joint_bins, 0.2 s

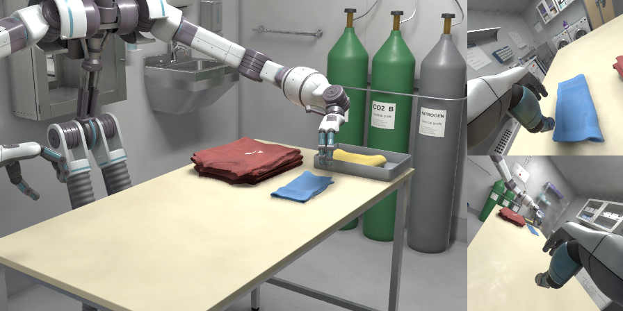R joints 45 77 -42 67 153 -79 -103, 576 -608 183, 17 46 -87, 30 82 50, 60, tips 21 18 153, 30 98 155, 6 98 155. L joints 66 45 -55 65 115 -50 -68, 832 303 90, 17 -28 -94, -50 80 -33, 58, tips 21 -19 153, 30 -97 155, 6 -98 154. Torso joints 530. Base. Camera 2035 -1506 764, -64 71 -29, 74 67 0

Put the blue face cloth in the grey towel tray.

128 128 128 128 128 128 128 129 128 128 128 128 128 128 128 128 128 134 113 136 96 140 94 92 123 128 128 128 128 128 128 128 128 128 128 128 128 128
